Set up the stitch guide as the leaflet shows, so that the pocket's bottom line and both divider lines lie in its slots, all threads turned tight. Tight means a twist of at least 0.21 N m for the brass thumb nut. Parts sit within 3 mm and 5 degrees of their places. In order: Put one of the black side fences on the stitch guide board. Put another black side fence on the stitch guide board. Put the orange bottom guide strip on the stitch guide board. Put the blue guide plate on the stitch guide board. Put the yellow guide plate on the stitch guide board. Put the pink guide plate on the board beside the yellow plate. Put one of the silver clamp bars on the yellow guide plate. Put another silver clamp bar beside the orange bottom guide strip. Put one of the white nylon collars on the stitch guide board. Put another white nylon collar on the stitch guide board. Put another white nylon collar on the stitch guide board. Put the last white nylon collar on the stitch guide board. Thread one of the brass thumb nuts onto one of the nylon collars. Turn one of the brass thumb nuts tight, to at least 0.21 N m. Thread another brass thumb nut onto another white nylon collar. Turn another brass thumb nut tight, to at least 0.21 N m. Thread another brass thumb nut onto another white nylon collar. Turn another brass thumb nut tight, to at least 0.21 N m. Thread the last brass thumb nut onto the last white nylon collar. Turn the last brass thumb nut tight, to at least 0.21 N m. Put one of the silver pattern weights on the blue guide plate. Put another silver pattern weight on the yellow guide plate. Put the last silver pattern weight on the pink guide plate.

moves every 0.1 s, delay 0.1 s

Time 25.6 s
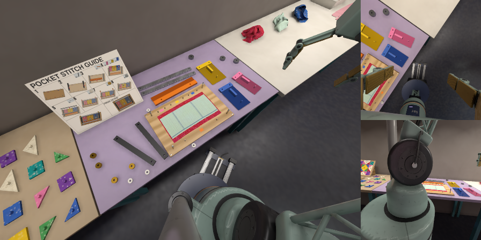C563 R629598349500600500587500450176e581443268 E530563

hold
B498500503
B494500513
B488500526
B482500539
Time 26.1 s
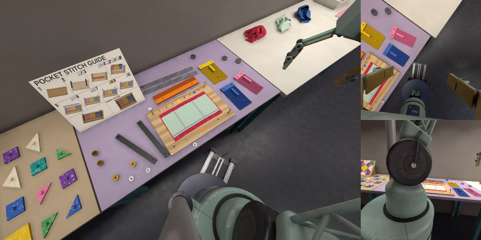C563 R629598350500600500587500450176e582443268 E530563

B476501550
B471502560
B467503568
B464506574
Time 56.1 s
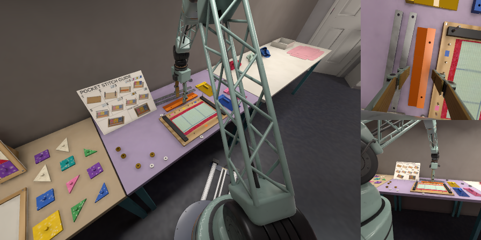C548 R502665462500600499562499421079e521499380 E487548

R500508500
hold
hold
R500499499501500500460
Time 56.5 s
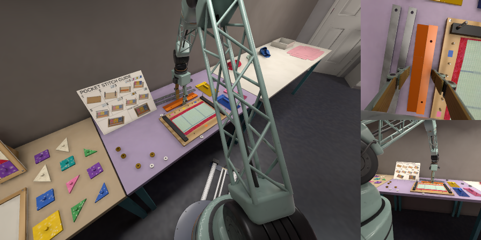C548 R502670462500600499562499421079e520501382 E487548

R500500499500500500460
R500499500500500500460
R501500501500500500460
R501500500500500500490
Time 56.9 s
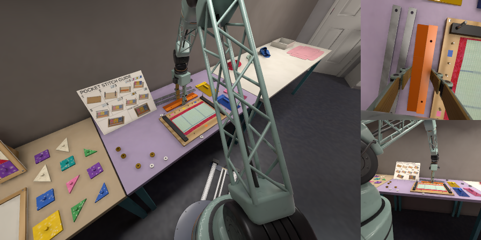C548 R502669462500600500562500421066e520501381 E487548

R500500500500500500490
R500500500500500500490
hold
R500500500
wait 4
R500491500
R500479500
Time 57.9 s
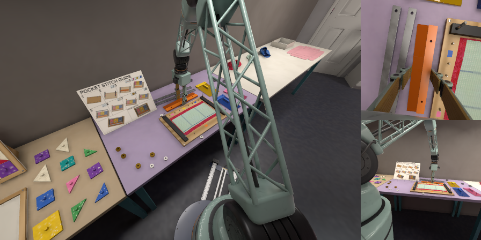C548 R502669462500600500562500421066e520501381 E487548

R500462500
R501454497
R510459484
R519473470
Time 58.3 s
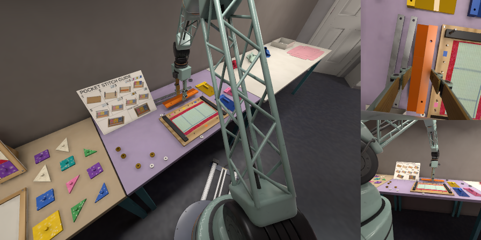C548 R502656462500600500562500421066e522493375 E487548

R526488459
R529494454
R530498453
R530499453
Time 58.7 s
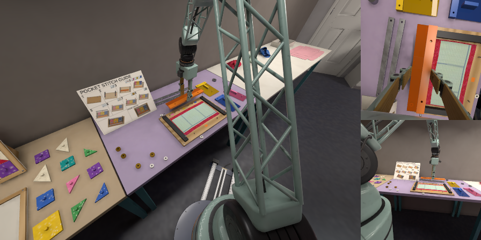C548 R512649447499600502562502421066e528480363 E487548

R530499453
R530500454
R530501453
R530502453
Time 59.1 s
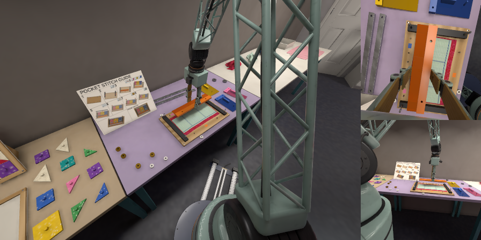C548 R524649427499600502562502421066e535471353 E487548

R529505454
R528510455
R524518462
R519522470
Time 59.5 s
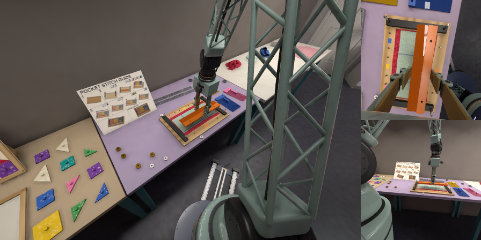C548 R536651408499600502562502421066e542465346 E487548

R511522482
R505518492
R502510498
hold
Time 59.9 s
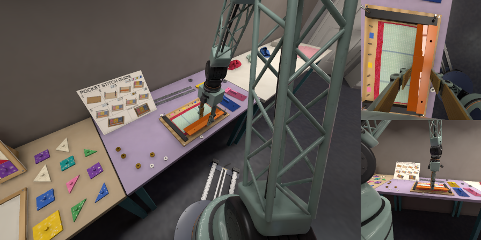C548 R542660399500600501562501421066e545468350 E487548

hold
hold
R499501501
R499503501
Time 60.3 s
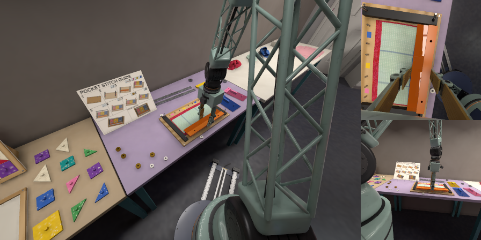C548 R542661399500600500562500421066e544468351 E487548

R500505500
R500505500
R500505500
R500505500
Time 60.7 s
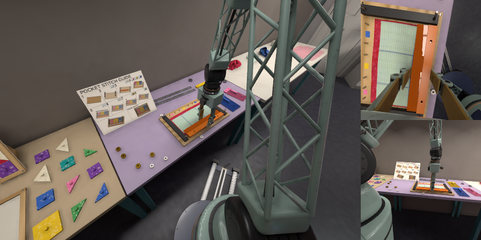C548 R542663399500600500562500421066e544470353 E487548

R500506500
R500506500
hold
R500501500
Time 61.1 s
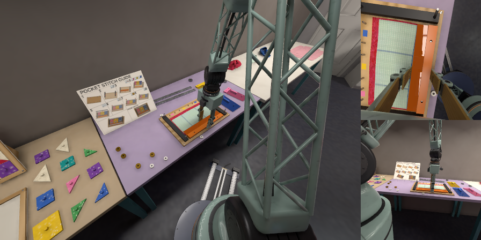C548 R542665399500600500562500421066e544471355 E487548

hold
hold
R500501500500500500513
hold
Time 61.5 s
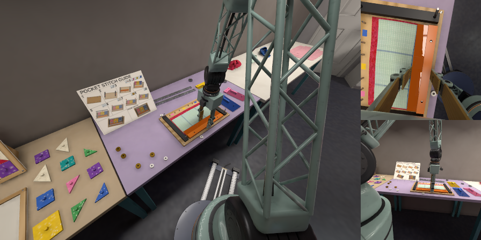C548 R542665399500600500562500421066e544471355 E487548

hold
hold
R500498500
R501489501
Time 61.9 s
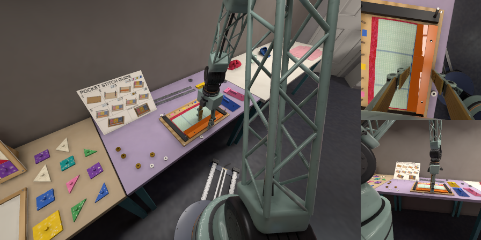C548 R542666399500600500562500421079e544472355 E487548

R503479503500498500460
R511471514500490500460
R521469526500482500460
R530475537499476500460
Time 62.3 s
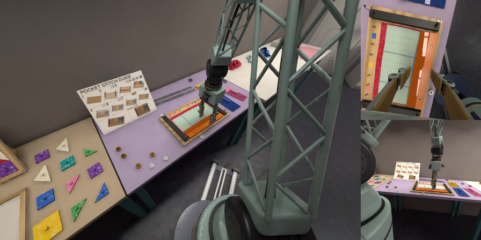C548 R545656403500600501569500427068e546467349 E487548

R535484542499472500471
R537493545500470500500
R537496545501470500500
R537499546501471499500
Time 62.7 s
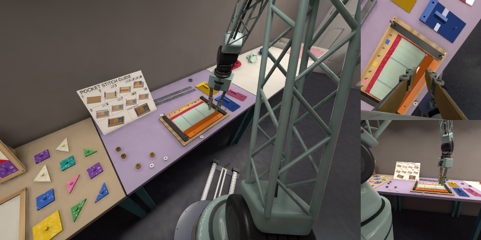C548 R559650420499600499592501460032e554469351 E487548

R538500546501471499500
R538501546502470499500
R538501546502470499500
R537502546502470499500
